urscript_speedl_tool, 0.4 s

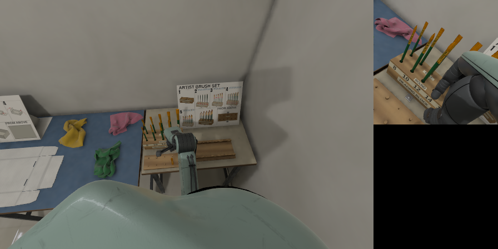R -85 731 388, -9 100 -1, -31 -2 95, 9, tips 20 36 149, 21 77 151, 8 53 89, -14 49 80. Base. Head 40 54. Camera 1677, 0 81 58, 100 0 0

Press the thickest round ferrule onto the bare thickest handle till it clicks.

speedl(in_tool([0.001, -0.058, 0.129, 0.08, 0.05, -0.60]), a=5)
rq_move(235)
set_thumb([0.000, 0.000, 0.000])
set_index([0.000, 0.000, 0.000])
set_middle([0.000, 0.000, 0.000])
set_ring([0.000, 0.000, 0.000])
set_base([0.000, 0.000, 0.000])
set_head([0.00, 0.00])
